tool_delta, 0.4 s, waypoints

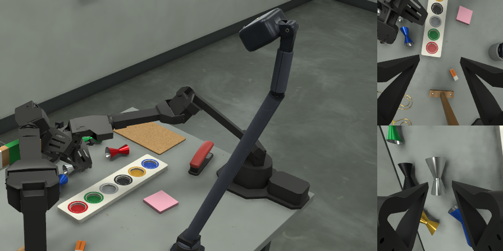R -237 1079 1599, -7 87 48, 58 43 -69, 38. L -232 916 1362, 35 86 36, 83 -11 -54, 66. Camera 1137, 5 50 87, 99 -10 0

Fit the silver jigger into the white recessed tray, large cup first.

R498496542502513501500 L500500500500500500500
